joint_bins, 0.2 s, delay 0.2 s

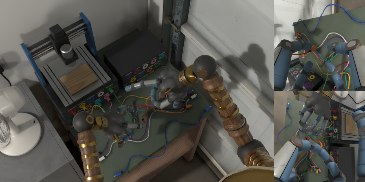R joints 50 31 -41 121 57 -107 64, 666 -230 1135, 38 50 -77, 81 -59 2, 0, tips 0 -6 163, 116 0 177, 0 9 164, -127 0 172. L joints -5 32 -17 78 52 -95 -20, 688 -139 947, -14 -68 -72, -65 61 -44, 62, tips 0 41 179, 41 0 179, 0 -41 179, -40 0 179. Torso joints 451. Base. Camera 157 167 2301, 42 -27 -87, -58 -81 -3

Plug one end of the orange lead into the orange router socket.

128 128 128 128 128 128 128 0 128 128 128 128 128 128 128 128 128 128 128 128 122 135 125 115 130 127 121 58 128 120 128 121 128 128 128 135 128 135 128 128 128 128 128 128
